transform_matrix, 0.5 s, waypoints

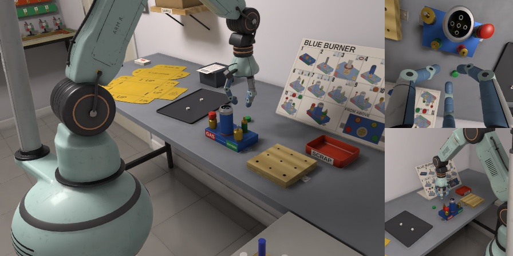R 464 -112 973, 0 1 -100, 44 90 0, 38, tips 0 -28 147, 23 13 147, -24 14 147. Base. Camera -367 -664 1404, 64 61 -46, 65 -75 -9
matrix: -0.896 0.445 -0.004 0.464 0.445 0.896 0.005 -0.112 0.006 0.003 -1.000 0.973; gripper: 0.038; thumb: 0.000 -0.028 0.147; index: 0.023 0.013 0.147; middle: -0.024 0.014 0.147
base: 0.000 0.000 0.000

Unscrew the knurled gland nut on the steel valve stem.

matrix: -0.786 0.618 -0.009 0.373 0.618 0.786 0.003 -0.153 0.009 -0.003 -1.000 1.010; gripper: 0.040; index: 0.024 0.014 0.147; middle: -0.025 0.014 0.147
